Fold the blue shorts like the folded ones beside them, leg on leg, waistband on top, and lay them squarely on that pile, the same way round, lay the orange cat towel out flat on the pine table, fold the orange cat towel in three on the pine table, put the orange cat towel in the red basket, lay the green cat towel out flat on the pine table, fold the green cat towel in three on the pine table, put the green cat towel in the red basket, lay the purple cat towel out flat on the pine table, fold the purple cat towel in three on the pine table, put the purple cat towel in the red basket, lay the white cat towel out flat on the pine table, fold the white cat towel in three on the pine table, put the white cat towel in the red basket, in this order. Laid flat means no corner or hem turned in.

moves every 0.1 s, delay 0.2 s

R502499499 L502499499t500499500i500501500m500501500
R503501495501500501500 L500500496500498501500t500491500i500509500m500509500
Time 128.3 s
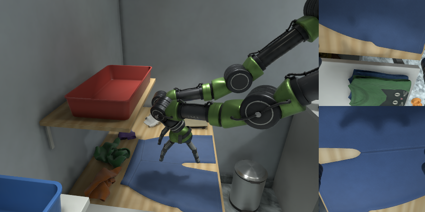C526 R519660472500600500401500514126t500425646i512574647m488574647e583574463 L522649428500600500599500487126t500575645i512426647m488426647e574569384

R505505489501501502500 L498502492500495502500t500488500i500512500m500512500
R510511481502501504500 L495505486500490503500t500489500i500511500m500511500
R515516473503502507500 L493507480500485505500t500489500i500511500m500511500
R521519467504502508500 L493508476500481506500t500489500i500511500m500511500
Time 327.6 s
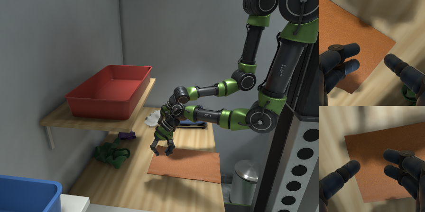C526 R512670519501600500596500473030t500476645i512523647m488523647e612596525 L503670465495600505403497475031t500525645i512476646m488477646e594596422

R486498501500497501500 L483498511497519498500
R489498500500497500500 L487498508498515498500
R493499500 L491498506499511499500
R496499500 L496499503500507500500
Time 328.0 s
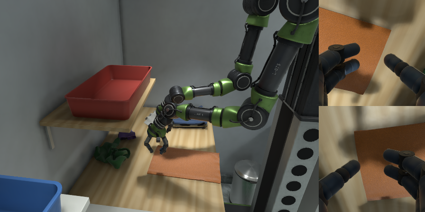C526 R506670519500600501597500477030t500476645i512523647m488523647e607596525 L496670469499600502400499500031t500525645i512476646m488477646e587594426

R499499500 L498499502500503500500
hold
L501499500
hold
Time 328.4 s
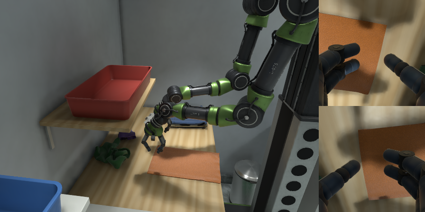C526 R504669519501600500598499479030t500476645i512523647m488523647e605595525 L494670471500600501401500510031t500525645i512476646m488477646e585594427

hold
hold
L501499499
R501499499 L502499499
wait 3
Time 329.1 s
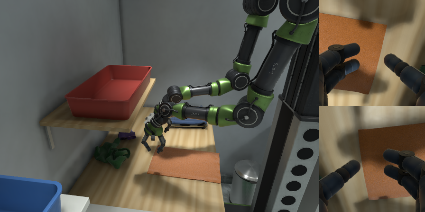C526 R504669519501600500598499479030t500476645i512523647m488523647e605595524 L494669471500600501401500510031t500525645i512476646m488477646e585594427

hold
R501504499e500504500 L501503499e499504501
R501511499e500511500 L501511499e499511501
R501520500e499519500 L501520499e498519501
R501528500e499524500 L501528500e498524501
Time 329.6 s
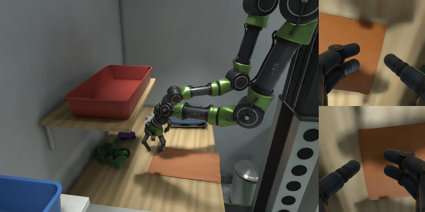C526 R504670519501600500598499479030t500476645i512523647m488523647e605595525 L494670471500600501401500510031t500525645i512476646m488477646e585594427

R501531500e498526500 L500531500e497526501
R501530500e499527500 L500530500e498526501
R501527500e499527500 L501528500e499526501
R501525500e500526500 L501526500e499526500
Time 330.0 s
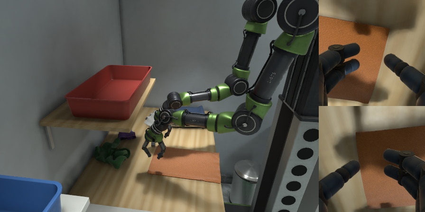C526 R504681519501600500598499479030t500476645i512523647m488523647e604605524 L494681471500600500401500510031t500525645i512476646m488477646e584603427

R501524500e500526500 L502524500e500526500
R501523499e500526500 L501523500e500526500
R501520499e501526500 L501519500e500527500
Re501519500 L501512500e500519500
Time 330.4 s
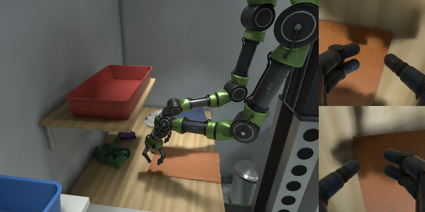C526 R504690519501600500598499479030t500476645i512523647m488523647e605614524 L494690471500600501401500510031t500525645i512476646m488477646e584613427

R500505500
hold
R501500500 L501500499
hold
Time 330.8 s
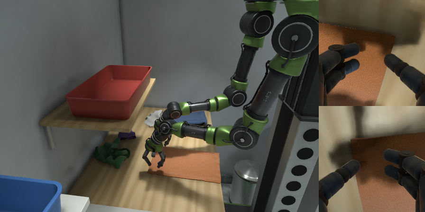C526 R504693519501600500598499479030t500476645i512523647m488523647e605619524 L494693471500600501401500510031t500525645i512476646m488477646e585617427

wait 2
R501503500 L500503500
R501507500 L501506500
R501511500 L501511500
R501514500 L501515500
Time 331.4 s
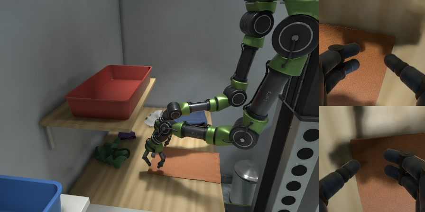C526 R504693519501600500598499479030t500476645i512523647m488523647e605619524 L494694471500600500401500510031t500525645i512476646m488477646e585617427

R501515500 L501516500
R500515499 L501514500
R500512499 L501511499
R500508499 L501508499
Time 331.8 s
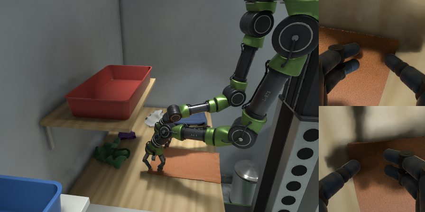C526 R504698519501600501598499479030t500476645i512523647m488523647e604619524 L494698471500600501401500510031t500525645i512476646m488477646e583617428

hold
hold
L501500500
Li500501500
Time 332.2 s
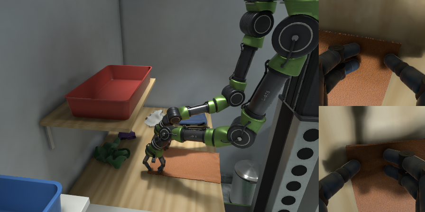C526 R504701519501600500598499479030t500476645i512523647m488523647e602618524 L494701471500600501401500510031t500525645i512477646m488477646e582617428

Lt500499500
hold
R501501500
R501502500t500500501 L501501500m500500501
R501503500 Li500500501
hold
R500502500 L499501500
R498501501t500499500 L497501500
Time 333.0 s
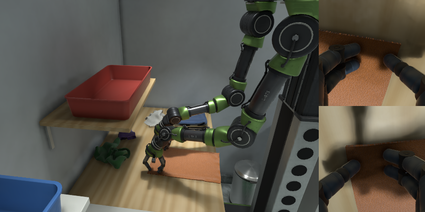C526 R504701519501600500598500479029t500476646i512523646m488523647e602618524 L494701471500600501401500510030t500524645i512477647m488477647e582617428

R496501501 L495500501
R492501502 L492500501
R489501502 L490501502
R487500503 L487501502m500501499
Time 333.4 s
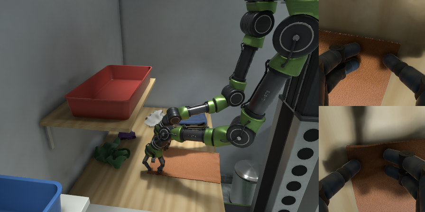C526 R503701519501600500598499479030t500477646i512523647m488523647e601618524 L493701471500600501401500510030t500523645i512477647m488477647e581616429

R487500503 L486500503t500501500i500501499
R486500503 L486500503
R487500503 L487500503t500501501
R489500502m500499499 L489500502t500501501
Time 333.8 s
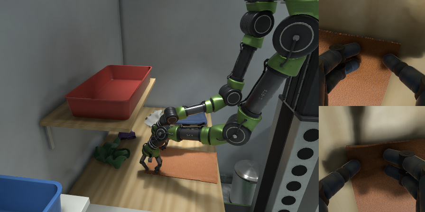C526 R499701520501600500598499479030t500476645i512523647m488524647e597618524 L489701472500600501401500510030t500523645i512477647m488477647e577615430

R492500502 L492500501
R494500501 L495500501
Rm500499500
Rt500498500 L499500500t500502500
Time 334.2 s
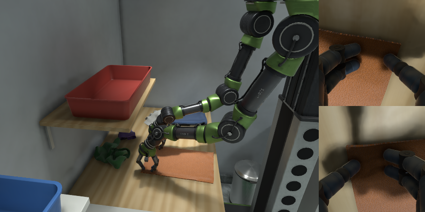C526 R495701520501600500598499479030t500476645i512523647m488523646e593617524 L485701472500600500401500510029t500524646i512477646m488477646e573614432

Rm500499501
hold
Lm500500501
Li500500501
L500499500
R499496500t500500501 L500496500
R498491500m500500501 L499491500
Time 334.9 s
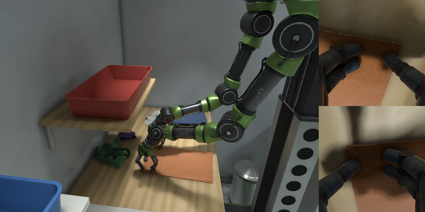C526 R494701521501600500598499479031t500475645i512523647m488523647e592616524 L484701473500600501401500510030t500525646i512477646m488477647e573613433

R496484501500500501500m500501500 L496484500t500500499
R494479502t500501499 L493479501t500499500
R491479503t500501499m500500499 L490480501i500500499m500500499
R489483504 L488483501
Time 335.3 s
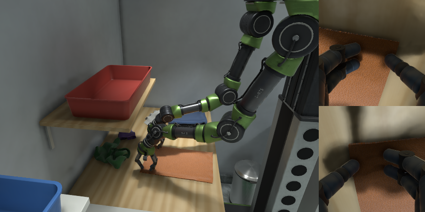C526 R493699521501600500598499479031t500475646i512523647m488523647e593616524 L484699473500600501401500510031t500525646i512477647m488477647e573614432

R490488504 L488488501
R491492504 L490492501499500500500
R495496503500500501500 L494496500
hold
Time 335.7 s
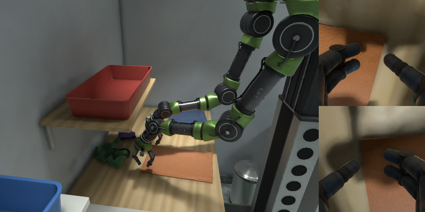C526 R490693522500600500598500479030t500476645i512523647m488523646e591616524 L480693473500600501401500510030t500524646i512477646m488477646e571613433

hold
hold
hold
hold
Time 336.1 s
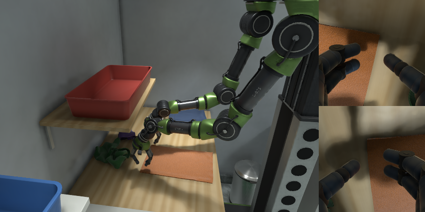C526 R488692523499600500598501479030t500476645i512523647m488523646e590616524 L478692473500600500401500510030t500524646i512477646m488477646e569612434

hold
hold
hold
hold
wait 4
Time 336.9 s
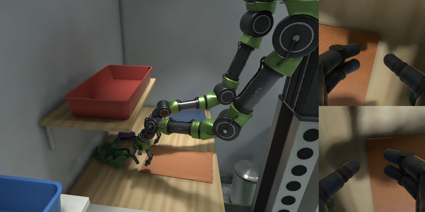C526 R488692523499600500598501479030t500476645i512523647m488523646e590616524 L478692473500600500401500510030t500524646i512477646m488477646e569612434

R501502499499500499500 L501503500500500499500
R501506499499500498500 L501507500500500498500
R501512500499500496500 L501512500500500497500
R501515500499500495500 L501516500500500496500
R501516499499500495500 L501517500500500496500
R501515499499500495500 L501515500500500496500
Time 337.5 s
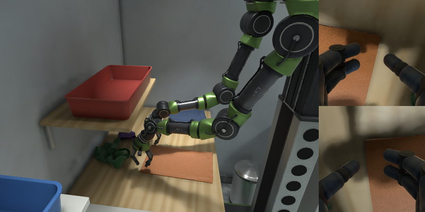C526 R489694523501600499598498479030t500476645i512523647m488523646e589615524 L478694473502600500401502510030t500524646i512477646m488477646e568611434

R501512499 L501512500500500496500
R501509500500500497500 L501508500
L501505499
hold
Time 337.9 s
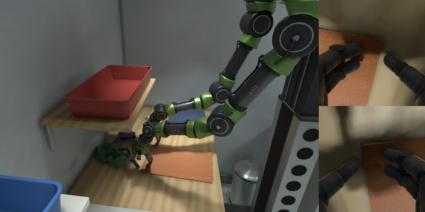C526 R489700522507600498597492479030t500476645i512523647m488523646e583613524 L478700473507600499401507510030t500524646i512477646m488477646e563609436

hold
hold
R501500499
R501502499 L501501500
R501504499 L502503500
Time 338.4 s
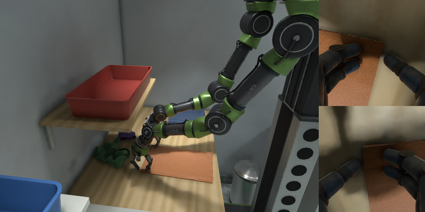C526 R489701523509600499597491479030t500476645i512523647m488523646e582613524 L478701473508600499401508510030t500524646i512477646m488477646e561608437

R501504500 L502504500
R502505500 L502503499
R502504500t500499501
R502503500 L502502499t500501500
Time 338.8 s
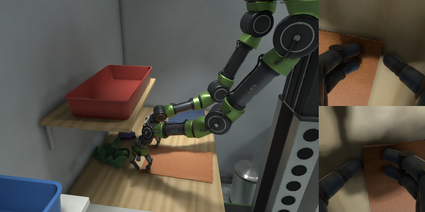C526 R489702522508600499597491479029t500477645i512523647m488523646e581612524 L478702473508600499401508510029t500523645i512477646m488477646e561607437

hold
Rt500498501
Li500500501
Rt500497501 Lt500502501m500500501
hold
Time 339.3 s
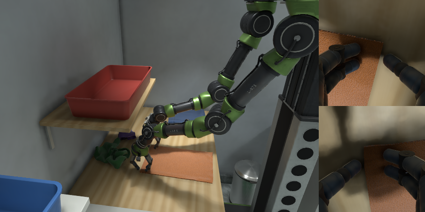C526 R488702522508600499597492479028t500477645i512523647m488523646e581613524 L478702473508600500401508510030t500524645i512477647m488477647e561607437

hold
Rt500503501i500495500m500496500 Lt500496501i500506500m500506500
hold
R502502500t500504500i500495500m500496500 Lt500495500i500506499m500506499
Rt500505500i500495500m500495500 L503502499t500494500i500506500m500506500
Rt500505500i500495500 L503502499t500494500i500506500m500506500
Rt500505500i500495500m500495500 Lt500494500
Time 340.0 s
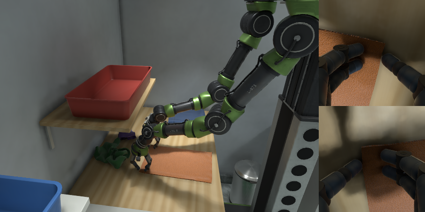C526 R488702523508600499597492479023t500479646i512519647m488520646e581613524 L478701473508600500401508510022t500521646i512482647m488482647e561607437

Rt500505500i500495500m500495500 Lt500494500i500506500m500506500
Rt500505500i500495500m500495500 Lt500494500i500506500m500506500
Rt500505500i500495500m500495500 Lt500494500i500506500m500506500
Rt500505500i500495500m500495500 Lt500493499i500507499m500507499
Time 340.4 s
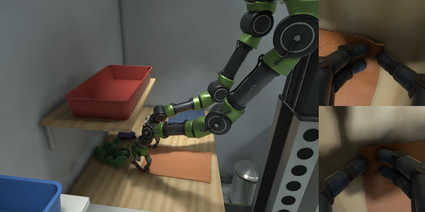C526 R489702523508600499597491479013t500484645i512514647m488515647e581613524 L478702473508600500401508510011t500515646i512487647m488487647e561608437

Rt500505500i500494500m500495500 Lt500492499i500503499m500507499
Rt500506500i500494500m500494500 Lt500497499m500507499
Rt500507500i500494500m500494500 L501502499t500490496i500508497m500506498
Rt500502499i500494500m500493499 Lt500478488i500519492m500515493
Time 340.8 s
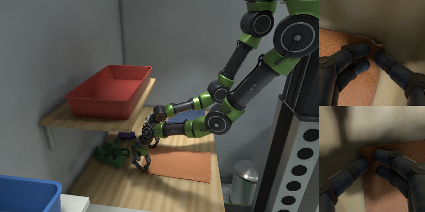C526 R489701522509600499597491479006t500488646i512510647m488512647e581612524 L478701473508600500401508510004t500511647i512489648m488492647e561607437

Rt500509496i500494498m500493497 Lt500468480i500527487m500523487
Rt500522489i500484493m500482492 Lt500466477i500528485m500525485
R502502500t500533480i500477487m500475487 Lt500467478
Rt500535477i500474485m500472485 Lm500524486
hold
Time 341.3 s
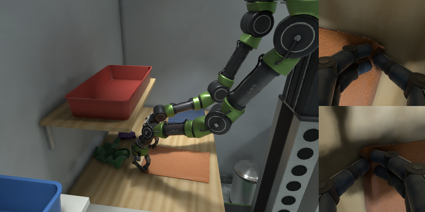C526 R489701522509600499597491479001t500490646i512506647m488509647e581612524 L478701473508600500401508510000t500509646i512492647m488494646e561607437

Rm500473485
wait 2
R502497500500500502500 L503496499500500501500
R505491499501500504500 L505490499500500503500
R509482499501500507500 L509482498500500507500
R514475498502500510500 L513475496500500510500
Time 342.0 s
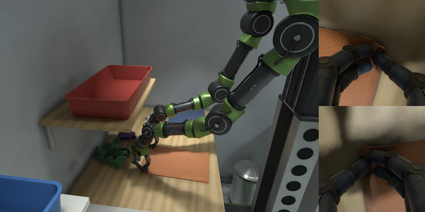C526 R489701522508600498597492479000t500490646i512506646m488509647e582613524 L478701473508600500401508510000t500509646i512492647m488494646e561608437

R520473496502500512500 L520473495501499511500
R524475495502500512500 L524474494502499512500
R528480494502500512500 L528480494502500512500
R530485494502500512500 L530485493502500513500
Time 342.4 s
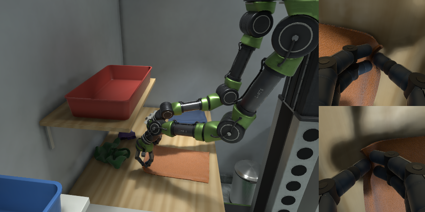C526 R493693522496600500598504479000t500490646i512506646m488508647e594617524 L483693472497600500401497510000t500510646i512492647m488494646e573614432

R532491494502500513500 L532491493501500513500
R533495493502500513500 L533495492502500513500
R534498493502500512500 L534498493502500512500
R535499493502500512500 L535499492502500512500
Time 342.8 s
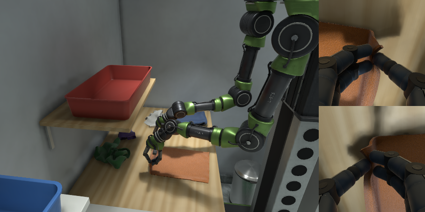C526 R503688520482598503596518479000t500490646i512506646m488508647e612620525 L492688470482598502402482510000t500510646i512492646m488494646e590619424

R535500493502500511500 L534500493502500511500
R534502493501500511500 L534503493501500511500
R532506493501500510500 L532506493501500510500
R531511494501500510500 L532511493501500510500
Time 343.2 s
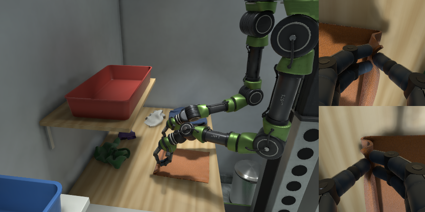C526 R516688517467594505592533479000t500490646i512506646m488508646e631619529 L505688468467594504406467509000t500510646i512492646m488495646e606620414

R531515494502499509500 L530515493502500509500
R530517494501499509500 L529517494502500509500
R526517494501499508500 L526517495502500508500
R522517495501500507500 L522516495501500507500
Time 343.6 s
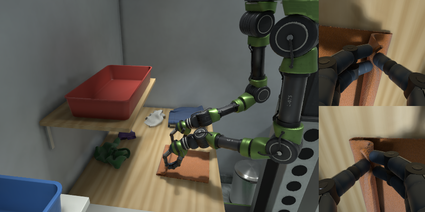C526 R524692515458591506588542480000t500490646i512506646m488508646e639617533 L514692466458591505410458508000t500510646i512492646m488495646e612619408

R516514497i500475486 L517514496
R511510498500500503500 L511511497500500503500
R506506499500500502500 L506506498
L503503499
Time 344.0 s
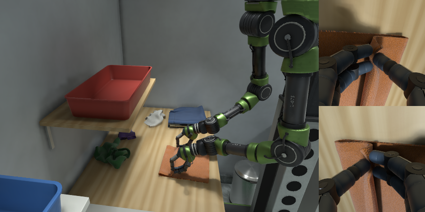C526 R531697514452587507585549481000t500490646i512505646m488507646e643616537 L521697465452587506413451508000t500510646i512493646m488495646e615618403

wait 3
Ri500476486m500475487 Li500525486m500523487
Rt500524485i500485491m500484491 Lt500477486i500516492m500514492
R501499500t500503495i500503498m500502498 Lt500498495i500498498m500496498
Rt500488499i500516500m500514500 Lt500513500i500485501m500483501
Rt500485500i500518501m500517501 Lt500515500i500483501m500481501
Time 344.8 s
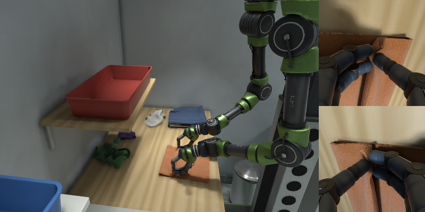C526 R532698514451587507585550481000t500490646i512506646m488507646e643615538 L522698464451587506413451508000t500510646i512493646m488495646e615618402

Rt500484502i500517502m500517502 Lt500516502i500484502m500483502
Rt500493501i500508501m500508501 Lt500507501i500493501m500493501
Ri500502500m500502500 Li500498500
Rm500499500 Lt500499500i500501500m500501500
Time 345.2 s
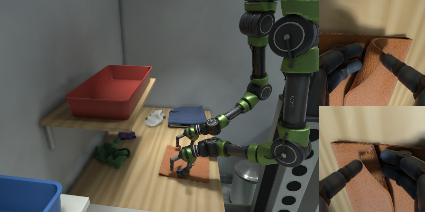C526 R533698514451587507585550481031t500475646i512523647m488524646e643615538 L522698464451587506413451508032t500525645i512476647m488476646e615618402

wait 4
L500500500
hold
hold
R503500500500500497500 L503500499500500497500
R506500499499500493500 L507500499499500493500
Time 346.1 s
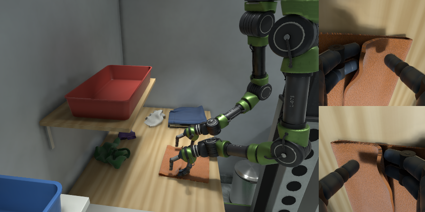C526 R532698514451587507585550481032t500475646i512524646m488524646e643615538 L522698464451587506413451508032t500525646i512477647m488476647e615618403

R514500497498500487500 L514499497499500488500
R522499495497500483500 L522499495498501484500
R530499493497500482500 L529498494498501483500
R534498492498500484500 L534498493498501484500
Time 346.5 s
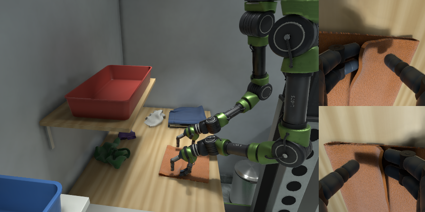C526 R535698513459591506589541480032t500475646i512524646m488524646e644615538 L525698464459591505409459508032t500525646i512477647m488476646e615618402

R536497491498500486500 L536497493498500486500
R537497491498500488500 L537497492498500488500
R537495491498500490500 L536496492499500490500
R537495491499500491500 L536495491499500492500
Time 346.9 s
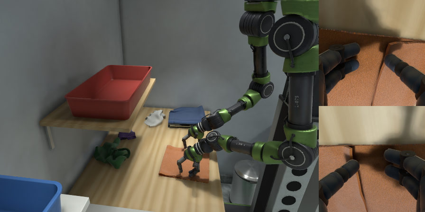C526 R547698511476597503595524479032t500475646i512524646m488524646e647614541 L536698462476597504403476510031t500525646i512477647m488476646e619616398

R536495491499500493500 L536495492499500493500
R536496491499500493500 L535496492499500493500
R533501492499500494500 L532501492499500494500
R528505493 L528505494499500495500
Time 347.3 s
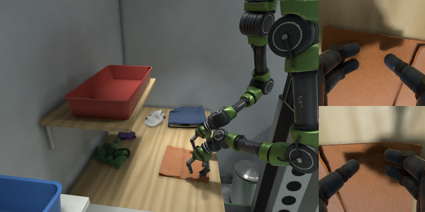C526 R561696507487599502597513479032t500475646i512524646m488524646e650610550 L551696459486599502401486510031t500525646i512477647m488476646e621614389

R522508495499500497500 L521508495
R515508497 L514508497
R509506499 L508506498500500499500
R504503499
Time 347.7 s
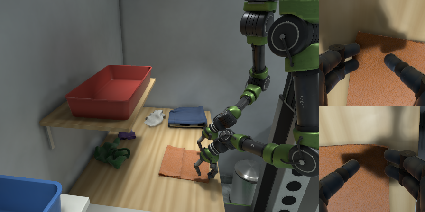C526 R570698506491600501597509479032t500475646i512524646m488524646e648609556 L559698457490600501401490510031t500525646i512477647m488476646e620612385

hold
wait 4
R499500500
hold
hold
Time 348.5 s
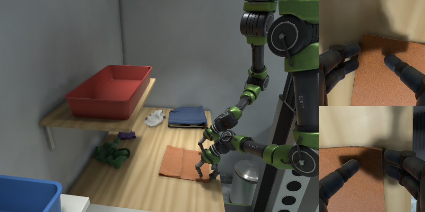C526 R571699506491600501597509479032t500475646i512524646m488524646e648609557 L560699457491600502401491510031t500525646i512477647m488476646e620612384

hold
R500502498 L501502499
R501504497 L502505499
R501506497 L503507499
R501506498 L503507499
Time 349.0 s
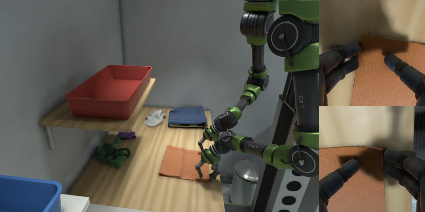C526 R571699505491600501597509479032t500475646i512524646m488524646e648609557 L560699457491600502401491510031t500525646i512477647m488476646e620612384

R500505498
L502502500
hold
hold
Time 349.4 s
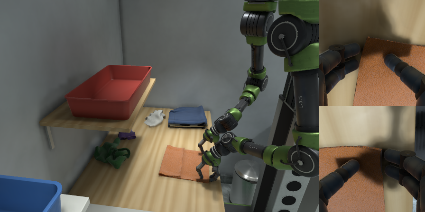C526 R571701504491600501597509479032t500475646i512524646m488524646e646610557 L561701456491600501401491510031t500525646i512477647m488476646e620612384

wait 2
R500501500 L500502500
R500503500 L500503500
R500504500
R500504500
hold
